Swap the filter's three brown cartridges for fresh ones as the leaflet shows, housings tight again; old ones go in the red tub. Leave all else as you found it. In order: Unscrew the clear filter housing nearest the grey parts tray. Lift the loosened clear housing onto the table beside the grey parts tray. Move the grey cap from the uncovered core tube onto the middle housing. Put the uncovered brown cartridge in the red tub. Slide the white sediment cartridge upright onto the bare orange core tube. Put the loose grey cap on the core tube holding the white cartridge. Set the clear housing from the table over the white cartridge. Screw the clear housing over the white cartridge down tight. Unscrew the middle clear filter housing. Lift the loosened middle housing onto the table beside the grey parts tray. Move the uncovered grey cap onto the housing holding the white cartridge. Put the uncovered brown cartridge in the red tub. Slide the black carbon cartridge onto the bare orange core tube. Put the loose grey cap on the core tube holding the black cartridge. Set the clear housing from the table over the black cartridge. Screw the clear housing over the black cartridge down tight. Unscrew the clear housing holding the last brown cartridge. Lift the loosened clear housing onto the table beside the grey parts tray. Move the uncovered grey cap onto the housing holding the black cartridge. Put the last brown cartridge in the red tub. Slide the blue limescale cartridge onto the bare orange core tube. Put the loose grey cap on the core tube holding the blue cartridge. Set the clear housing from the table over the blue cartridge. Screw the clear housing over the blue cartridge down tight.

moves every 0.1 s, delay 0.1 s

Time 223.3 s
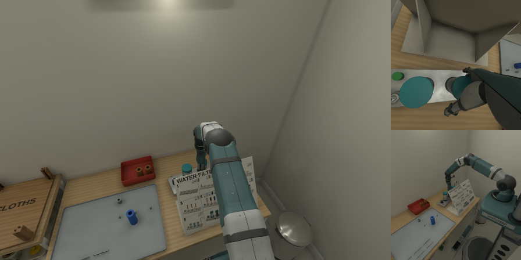C539 R512703431509580559488560421096t512521628i526642599m504646610e519595350

hold
R500500500500498500500
hold
hold
Rt505497500i499496504m500497503
Rt504497500i498498503m500492506
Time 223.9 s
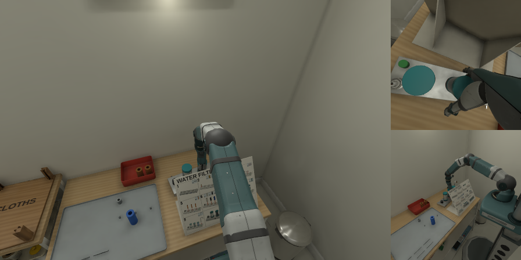C539 R512703431504580560495560420096t512521628i526642599m504646610e519595350

Rt500497500i498498503m500493505
Rt498507500i499497503m500495504
Rt500518498i499495505m500496502
Rt501518498i499495505m500497502
Rt501514498m500498501
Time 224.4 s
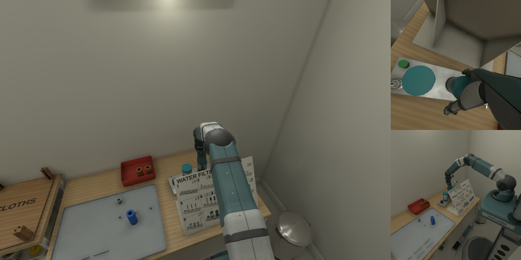C539 R512703431504580560495560420091t514530627i524636605m504636617e519595350

Rt502508498i500494505m500497501
Rt501504499i500493505
Rt500501500i500494505m500497501
Rt499500500m500497501
Rt500502499i499497502m500497501
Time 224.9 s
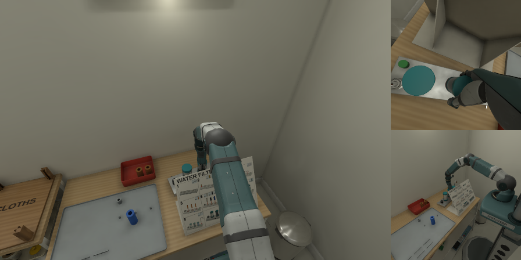C539 R512703431504580560495560420074t515541626i524627613m504632619e519595350

R500500500500503500500t501505498i499495504m500497501
R503500499500517500500t502509497m500496502
R507500498500534500500t503514494i499495503m500495502
R509500497501549500500t503516494i499493505m500494503
R510500495501557500500i499495503
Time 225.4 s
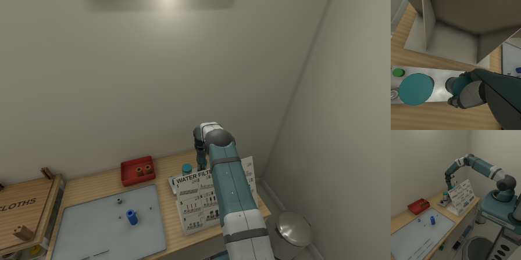C539 R514703430523580555470560425069t516543624i523625614m504629620e519596351

R509500492500561500500t502514495m500494503
R507500490500562500500
R504500489501562500500
R502500488501562500500
R499500488500562500500
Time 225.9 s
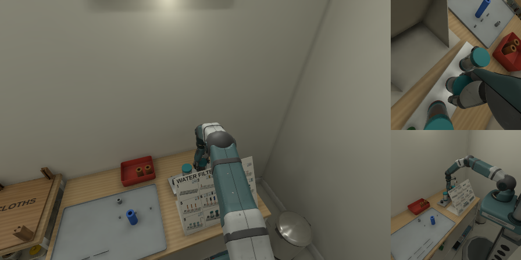C539 R519703424560580506421560491068t518545624i523626614m504630619e521598352

R497500489500562500500
R494500490500562500500
R492500491500562500500
R491501494500562500500
R489500496500563500500
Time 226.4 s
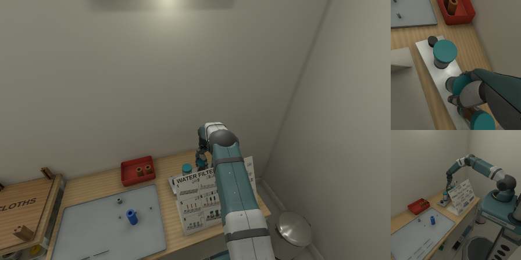C539 R515703416534580451455560566068t519545624i524626614m504630619e523595351

R489500498499563500500
R489500501499563500500
R490500504499563500500
R491500506499562500500
R493500508499562500500
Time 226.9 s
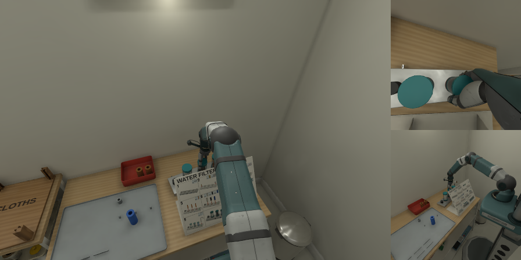C539 R507703416471580448538560570068t519545624i524626614m504629619e523591350

R495500510499563500500m500499501
R497500512499563500500t500511496m500498501
R499500512500562500500m500497501
R502501512500562500500m500495502
R505501512500563500500m500494503
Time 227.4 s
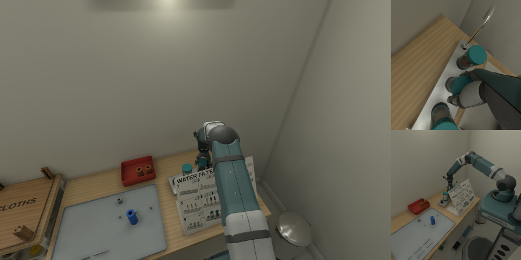C539 R503703423440580502580560499068t519544624i523625614m504630619e521591349

R507500510499563500500m501493504
R508500509500560500500
R509501506500552500500
R508500504500542500500
R505500502501525500500
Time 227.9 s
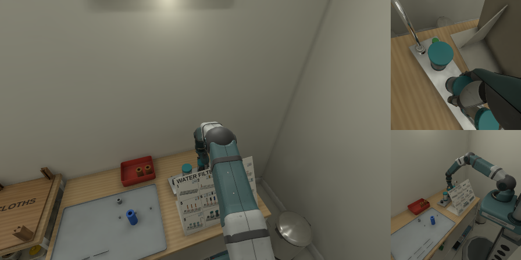C539 R507703430469580551541560431068t518544624i523625614m504629620e519594350

hold
R501500499501501500500
hold
hold
R500500499t494490502i501504497m500507496
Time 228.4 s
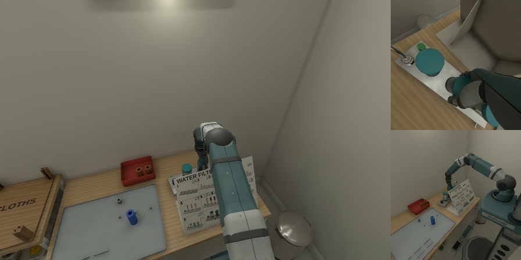C539 R508703431478580555530559425068t518544624i523625614m504629620e519594350

Rt491484503i502503498m500508495
Rt491484503i503503498m500508495
Rt495491501i501503498m500508495
Rt502500499i500503497
Rt503500500m500505497
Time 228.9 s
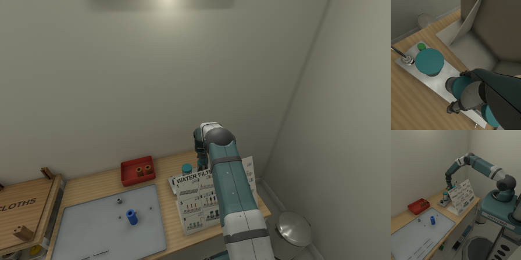C539 R508704431477580556530560426092t509529627i525630611m504641613e519593350

Rt503500500i500503497m500504497
Rt502500500i501503497
Rt501498501
Rt500496500
Rt500496501
Rt499497500
R500499500500497500500i500503498
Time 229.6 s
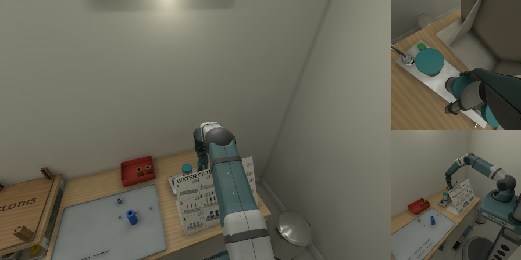C539 R508704431477580556530560426096t512524628i525629611m504645610e519593350

R498496498500484500500t499497500i499503498
R495493495500467500500t499495500i499503497
R494493493500452500500t500496500i500503497
R494496491500443500500t500499500
R495499490500439500500i501503498
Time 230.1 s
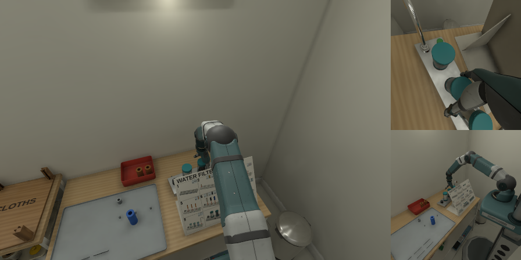C539 R504701427449580532568560457096t511520628i525631610m504645610e520590349

R497500489500438500500
R500500489500438500500i501503498
R502500489500438500500i500503497
R504500489500438500500i500503497
R506500490500438500500
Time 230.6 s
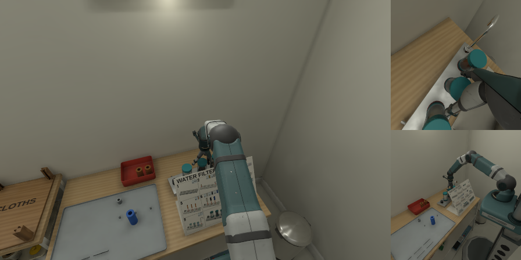C539 R504701419448580469569560541096t511520628i525633608m504645610e522590349

R508499492500439500500
R509500494500439500500
R511500496500438500500
R512500499500438500500
R512500501500438500500
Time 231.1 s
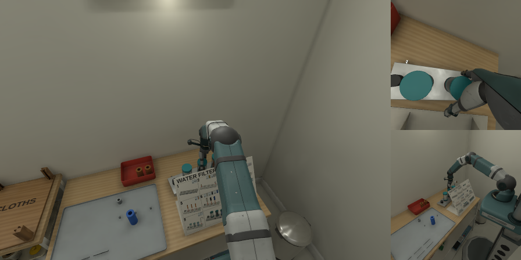C539 R511701415503580440495560580096t511520628i525634607m504645610e523593350

R511501503499438500500
R510503506499438500500
R509505507500440500500
R507505507500448500500
R505505506500458500500i501503497
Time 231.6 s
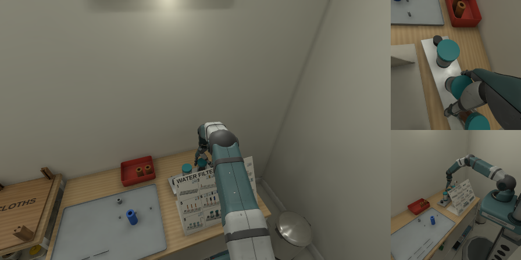C539 R518703419554580473429560536096t511520628i525634607m504645610e522597351

R502503504500475500500
R501501502
Ri500503497
hold
R500500500t505497500m500493505
Rt504497500i500503497m500492506
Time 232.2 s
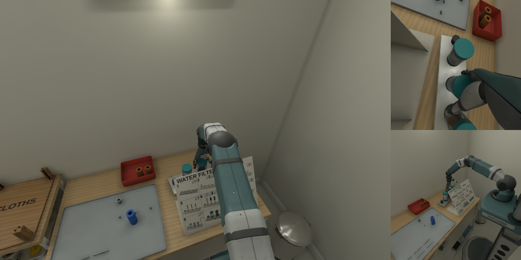C539 R519704421558580485423560519096t512520628i526636606m504645610e521598352

Rt500496500i498493506m500492506
Rt498507500i498493506m500492505
Rt500518498i499500500
Rt501518498i499493505m500496502
Rt502515498i498493505m500497501
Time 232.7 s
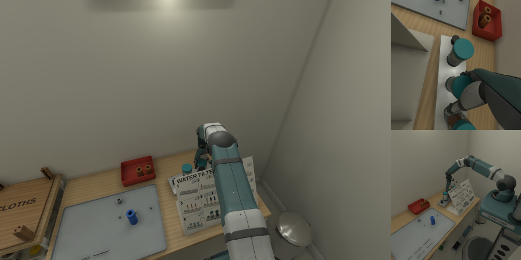C539 R519704421558580485423560519088t513529627i524632609m504632619e522598352

Rm500497501
hold
R503500500t501503499
R503500500t501506498
Rt502509497m500499501
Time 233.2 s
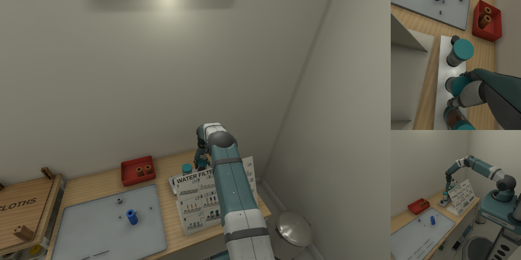C539 R519704421558580485423560519073t515539626i523626613m504629620e522598352

Rt500508497m501498501
R503500500500503500500t499506498i499498501m501497501
R501500497500517500500m501496501
R499500494500534500500
R496500492500549500500
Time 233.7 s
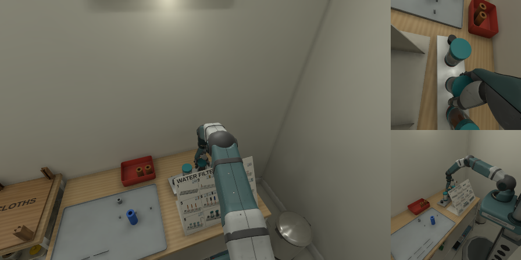C539 R518704419554580473429560536072t514541625i524627613m505628619e522598352

R494500491500558500500
R492500492500562500500
R491500494500563500500
R490500497500564500500
R489500499500563500500
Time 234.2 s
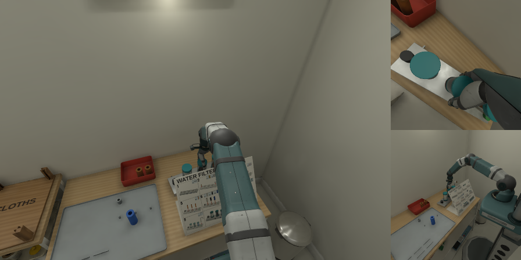C539 R511704415503580440496560580072t514540625i524626613m505628619e523594350

R490500502500563500500
R490499504499563500500
R491499507500563500500
R493500509500563500500i497496502m498500501
R495501509499563500500t504507499m497499502
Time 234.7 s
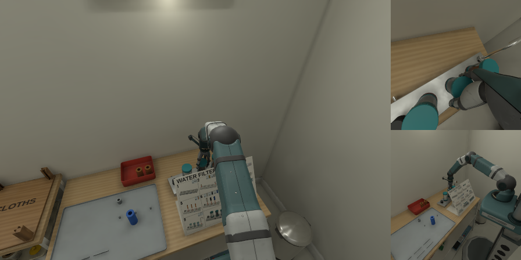C539 R504703419448580470569560541071t510540625i525624615m505628620e522591349

R497502511499563500500t507508498i496498501m496498502
R499502511499563500500t507507498i495500500m499500500
R501502510499563500500t507508498m501500500
R504502509499563500500t505506499m503500499
R507502509499562500500t500505499
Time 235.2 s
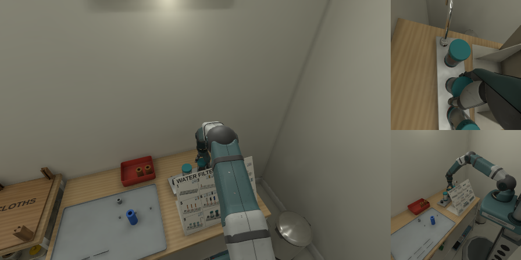C539 R504703428449580533567560458071t516541625i524625614m504629620e520591349

R507502507500554500500t498506498m501498500
R507502505500543500500t497507498m500497501
R504502503500526500500t501507498m499497502
Rt503507498m498496503
Rt506506499i498499501m496497503
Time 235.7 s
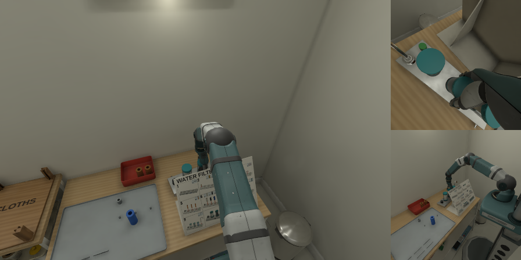C539 R508704431477580556530560426071t510542624i523625614m505630619e519594350

hold
Rt500490502i501504497m501508495
Rt498484503i501503498m503508495
R499501500t497483502i502503498m504508495
Rt498493501i502503498m501508495
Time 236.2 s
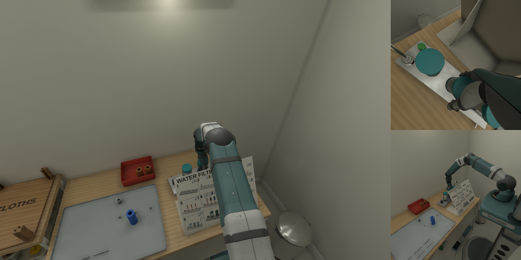C539 R508704431477580556530560426090t510527627i525628612m505637615e519594350

Rt500504500i501503498m499506496
Rt501507499i500503497m499505496
Rt502501500i499503498m499503498
Rt502496500i499503497m499502498
Rt502495500i500504496
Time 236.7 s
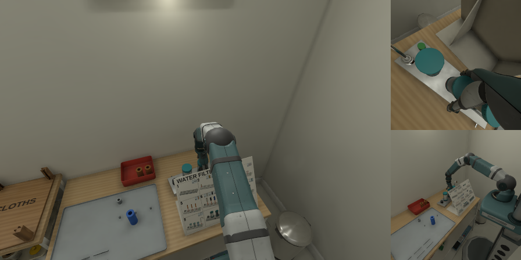C539 R508704431477580556530560426095t511528627i525632609m504645610e519593350

Rt501494501
Ri501505495
Ri501506494
Ri501506494
R500498500
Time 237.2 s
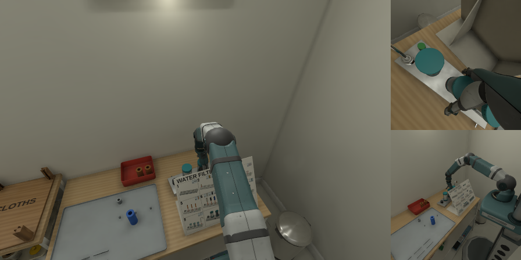C539 R508704431477580556530560426096t512522628i526640601m504645609e519593350

R500489500
R500476500t500499500
R500461500
R500452500
R501456500
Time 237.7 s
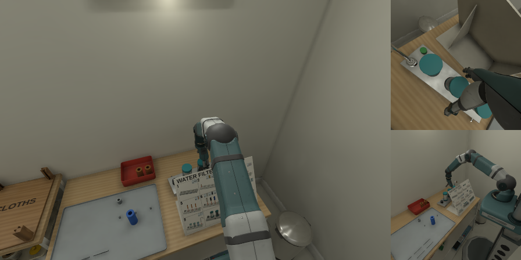C539 R508690431477580556530561426096t512522628i527642599m504645609e520585346

R505468502500501500500
R516484508500503500500
R529495515500505500500
R542503520499508500500
R548505523500509500500
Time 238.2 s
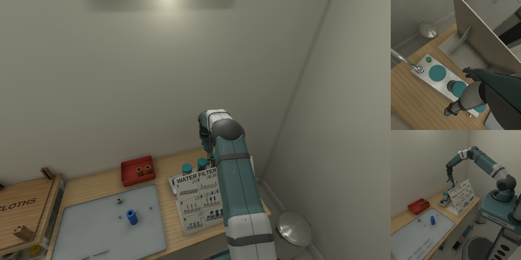C539 R519681436481580557525560424096t512521628i527642599m504645609e525584347

R541509519500507500500
R528515512500505500500
R513527506
R504536503501501500500
R500537500
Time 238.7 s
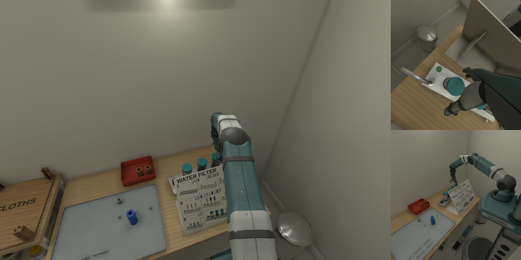C539 R531692442486580558519560422096t512521628i527642599m504645609e531597352

R500531500
R500524500
R500519500
R499511501
hold
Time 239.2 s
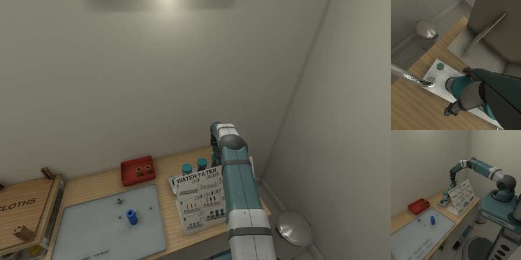C539 R531704442486580559519560423096t512521628i527642599m504645609e531604354

hold
hold
Rt505497500i499496504m500492506
Rt504497500i498498503
Rt500497500i498498503m500492506
Rt498507500i499498503m500492505
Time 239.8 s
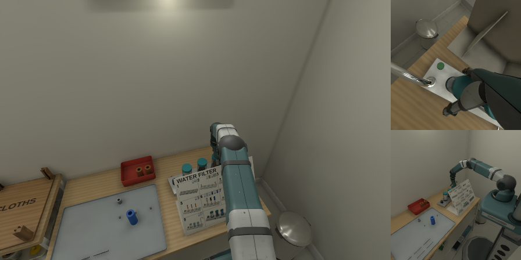C539 R531704442486580559519560423096t516519628i525640602m504638615e531604354

Rt500518498i499495505m500493504
Rt501518498i499494505
Rt501514498i499495505m500497502
Rt501508498i499496504
Rt500504499m500497501
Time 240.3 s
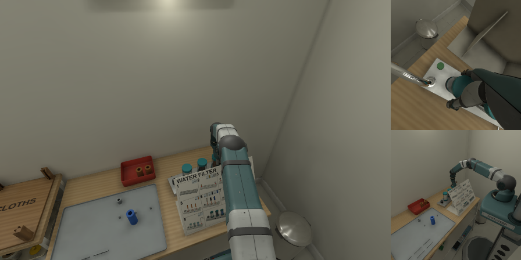C539 R531704442486580559519560423078t515538626i524633608m504630619e531604354

Rt500500499i500494504m500498500
Ri500493505
Rt501503499i500493505m500497501
R500499501500497500500t503512496i500493505
R497499500500483500500t502515495i499492505m500499501
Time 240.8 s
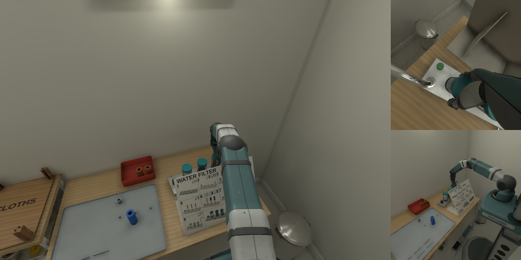C539 R531704442486580558519560422071t515540625i523625615m504628620e531604354

R494499498500466500500m500500501
R492499495501452500500t501512495m501500501
R492499492501443500500
R493499490501439500500
R495499489500438500500
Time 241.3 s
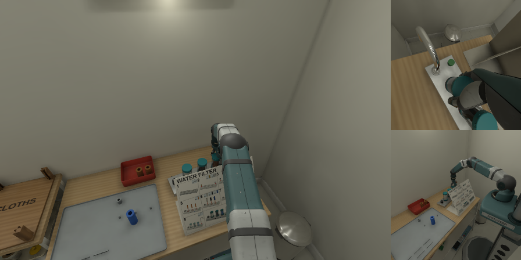C539 R527704438450580534566560455069t517543624i523625614m504629620e532601353

R498499488500438500500
R500499487501438500500
R503499488501439500500
R506499488500439500500
R508499490500438500500
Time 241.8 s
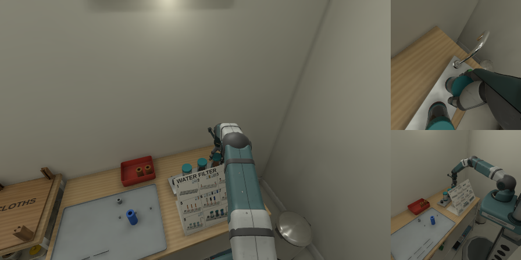C539 R526704430447580472570560538070t517543624i523625614m504629620e534602353

R510499492500438500500
R512499494500438500500
R513499496499438500500
R513499499499438500500
R513499502499438500500
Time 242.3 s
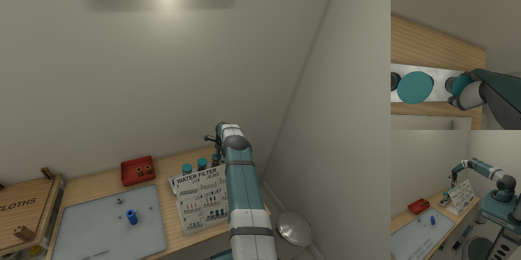C539 R534704426501580440498560580069t517543624i524625614m504629620e535606354

R512499504499438500500
R511499506499439500500
R510499509499439500500
R508499510499439500500
R505499511499438500500
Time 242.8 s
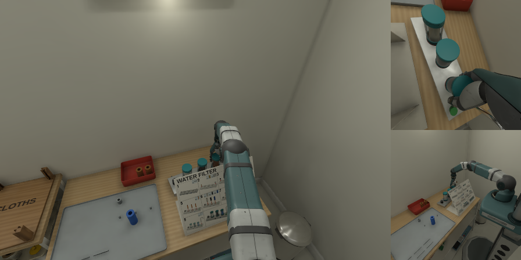C539 R541703430554580474428560535069t517543623i524626614m504629620e533612355

R503499512499438500500m499499500
R500499512500438500500m499500499
R497499512500439500500i500495503
R494499510500439500500m500499500
R492499509500439500500i500494504m501497501
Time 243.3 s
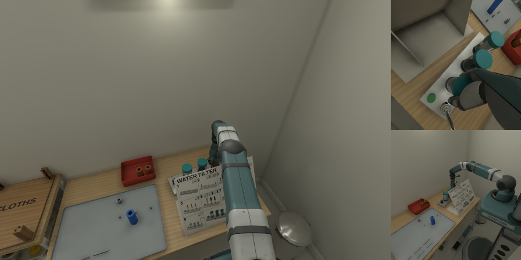C539 R540703439549580535436560453070t516544623i523627613m503630619e531610355

R491499507500446500500
R492499504500457500500
R496499502501475500500
hold
R500499500
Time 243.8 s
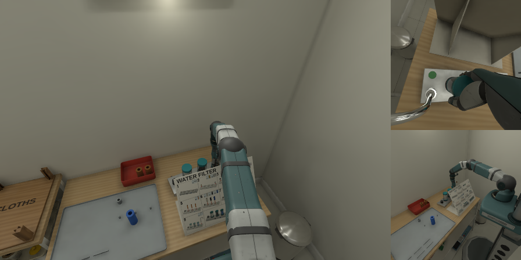C539 R535703442513580559483560422069t516544623i523626614m504629619e531607354

R500499500500500500500
hold
hold
Rt496491502i501504497m500507496
Rt493485503i502503498m500508495
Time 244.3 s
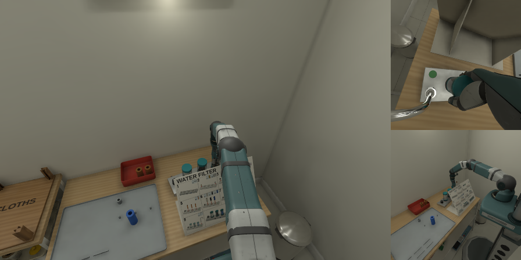C539 R535703442513580558483560422071t516542624i524627613m504630618e531607354

Rt491484503i502503498m500508495
Rt496493501i502503497m500507495
R500501500t502503500m500505497
Ri500503497
Rt503503500i499503497m500502499
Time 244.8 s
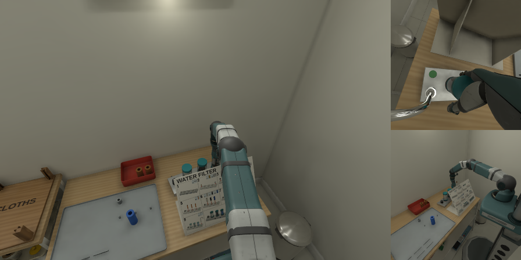C539 R535703442513580559483560422088t511532626i526629611m504641611e531607354

Rt501498500i498503497m500502499
Rt500495501i498503498m500502499
Rt499494501i498503497m500502499
Rt499494500i499503497
Rt500495500i501503497
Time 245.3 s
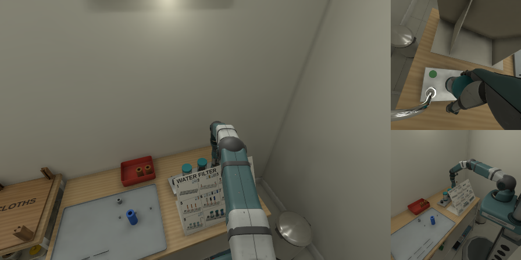C539 R535703442513580559483560422096t511527627i523632609m504645610e531607354

R501499500500503500500t500496500i502505495
R503496498500517500500t501498500i502505495
R506493496500533500500t501498501i502506495m500501500
R507493494500548500500i502505495
R508496493500557500500t500498500
